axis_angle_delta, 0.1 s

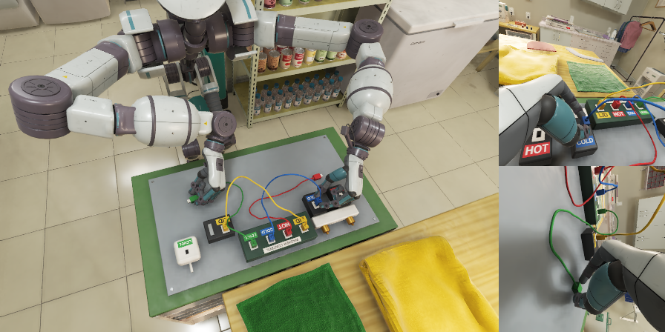R 672 -172 31, 8 -73 -68, 99 11 0, 10, tips 22 36 153, 23 79 154, 9 54 92. L 846 199 75, -2 -71 -70, -100 3 0, 5, tips 22 -40 153, 24 -75 154, 9 -55 81. Base. Camera 1080 -190 840, -48 24 -85, 37 93 5

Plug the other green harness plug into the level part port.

right position: 0.0 0.0 -0.6; rotation: 1.00 -0.08 -0.04 0.1; gripper: 0.6; thumb: 0.0 -0.2 0.0; index: 0.0 0.2 0.0; middle: 0.0 0.0 0.1
left position: 0.0 0.0 -0.3; gripper: 0.0; thumb: 0.1 -0.4 -0.1; index: 0.0 0.5 -0.1; middle: 0.0 0.0 0.0
base: 0.0 0.0 0.0
